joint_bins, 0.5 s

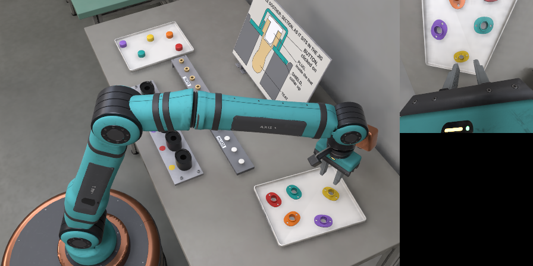R joints 9 17 81 0 82 -46, 821 -126 937, 0 0 -100, -59 81 0, 34. Camera 407 -778 2003, 6 63 -78, 99 -13 -4

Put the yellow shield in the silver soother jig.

129 131 132 129 122 122 79
